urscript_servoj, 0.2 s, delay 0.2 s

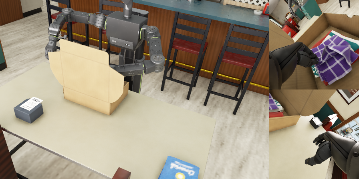R joints 114 96 -117 120 79 -52 13, 438 -387 188, 0 1 -100, 97 25 0, 59, tips 13 4 105, 17 75 105, 3 75 106, -10 75 103, -23 76 91. L joints 75 34 -87 87 103 -56 -46, 513 44 103, 0 1 -100, 1 100 1, 0, tips 12 -36 104, 18 -40 105, 2 -38 105, -11 -38 103, -24 -40 92. Torso joints 730. Base. Camera 1625 702 1031, -77 -28 -58, -41 91 9
servoj([1.9974, 1.6809, -2.0486, 2.0946, 1.3812, -0.9087, 0.2184]) # right
rq_move(69) # right
set_thumb([0.013, 0.004, 0.105]) # right
set_index([0.017, 0.075, 0.105]) # right
set_middle([0.003, 0.075, 0.106]) # right
set_ring([-0.010, 0.075, 0.103]) # right
set_little([-0.023, 0.076, 0.091]) # right
servoj([1.3044, 0.5901, -1.5232, 1.5244, 1.8021, -0.9743, -0.8035]) # left
rq_move(255) # left
set_thumb([0.012, -0.036, 0.104]) # left
set_index([0.018, -0.040, 0.105]) # left
set_middle([0.002, -0.038, 0.105]) # left
set_ring([-0.011, -0.038, 0.103]) # left
set_little([-0.024, -0.040, 0.092]) # left
set_torso([0.730])
set_base([0.000, 0.000, 0.0000])

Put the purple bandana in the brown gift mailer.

rq_move(70) # right
set_thumb([0.013, 0.003, 0.105]) # right
servoj([1.1900, 0.6726, -1.4561, 1.4968, 1.8714, -0.8802, -0.9280]) # left
set_thumb([0.015, -0.057, 0.094]) # left
set_index([0.016, -0.028, 0.099]) # left
set_middle([0.004, -0.032, 0.101]) # left
set_ring([-0.011, -0.039, 0.103]) # left
set_little([-0.023, -0.040, 0.092]) # left
